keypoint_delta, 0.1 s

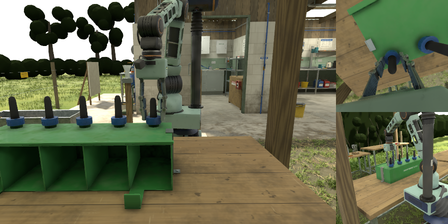R -52 167 733, 0 100 0, -99 0 13, 50. Base. Camera 350, 0 21 98, 100 1 0

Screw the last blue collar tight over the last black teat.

R500500502517500496485500503 B500500500
